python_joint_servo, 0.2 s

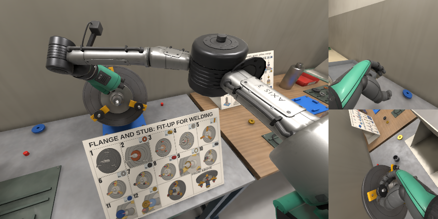R joints 97 2 -93 70 53 -99 -146, 612 9 307, 91 1 -42, -29 -71 -64, 32, tips 15 25 124, 24 70 125, 6 72 125, -10 40 61, -21 39 55. L joints 91 87 -127 99 -41 -39 -172, 534 502 163, 83 -24 -51, -47 -80 -38, 52, tips 16 -13 124, 24 -80 125, 6 -81 125, -10 -40 66, -21 -39 60. Torso joints 368. Base. Head -18 40. Camera 91 -26 568, 71 -24 -66, -31 -95 1
right.servo_j([1.687, 0.035, -1.632, 1.220, 0.932, -1.730, -2.555])
right.gripper.move(0.032)
right.move_thumb(0.015, 0.025, 0.124)
right.move_index(0.024, 0.070, 0.125)
right.move_middle(0.006, 0.072, 0.125)
right.move_ring(-0.010, 0.040, 0.061)
right.move_little(-0.021, 0.039, 0.055)
left.servo_j([1.595, 1.512, -2.210, 1.730, -0.708, -0.675, -2.997])
left.gripper.move(0.052)
left.move_thumb(0.016, -0.013, 0.124)
left.move_index(0.024, -0.080, 0.125)
left.move_middle(0.006, -0.081, 0.125)
left.move_ring(-0.010, -0.040, 0.066)
left.move_little(-0.021, -0.039, 0.060)
torso.move(0.368)
base.move(0.000, 0.000, 0.000)
head.move(-0.320, 0.700)

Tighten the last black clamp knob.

right.servo_j([1.614, 0.139, -1.440, 1.276, 1.012, -1.634, -2.274])
right.gripper.move(0.017)
right.move_thumb(0.017, 0.047, 0.118)
right.move_index(0.023, 0.059, 0.122)
right.move_middle(0.006, 0.059, 0.121)
right.move_ring(-0.010, 0.041, 0.058)
right.move_little(-0.021, 0.039, 0.053)
left.servo_j([1.599, 1.518, -2.206, 1.736, -0.703, -0.671, -3.005])
left.move_thumb(0.015, -0.014, 0.124)
left.move_index(0.024, -0.081, 0.125)
left.move_ring(-0.010, -0.040, 0.065)
left.move_little(-0.022, -0.039, 0.059)
torso.move(0.366)
